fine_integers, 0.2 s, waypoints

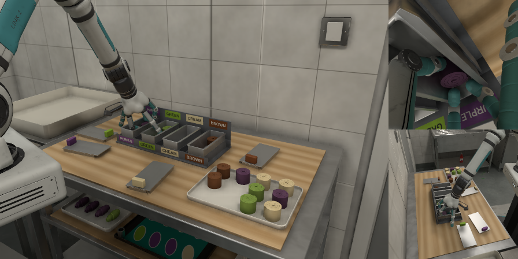R 627 277 55, 44 10 -89, 87 19 45, 39, tips 0 -29 146, 98 -32 141, 15 23 145, -14 22 145, -96 -32 142. Base. Camera -31 -641 492, 65 65 -39, 70 -71 -2
62711,27693,5456,17521,21823,5208,3877,0,-2871,14613,9792,-3193,14137,1471,2296,14512,-1416,2202,14540,-9594,-3168,14211,0,0,0

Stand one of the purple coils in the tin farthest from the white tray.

62906,27747,5460,17531,21828,5198,4512,0,-2891,14572,9908,-3243,14089,1960,2559,14604,-1808,2431,14643,-9587,-3178,14215,4,14,4
